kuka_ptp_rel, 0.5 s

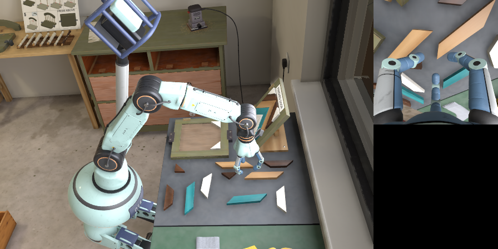R joints -12 16 85 -3 66 69, 522 100 65, -1 -1 -100, 57 -82 0, 52, tips 0 -34 146, 29 17 147, -30 17 146. Torso joints 22. Base. Camera 767 -947 1226, -31 69 -65, 94 32 -11

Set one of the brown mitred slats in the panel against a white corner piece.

PTP_REL {A1 -3.04, A2 18.48, A3 -31.65, A4 -0.43, A5 13.32, A6 17.03}
GRIP(52.0)
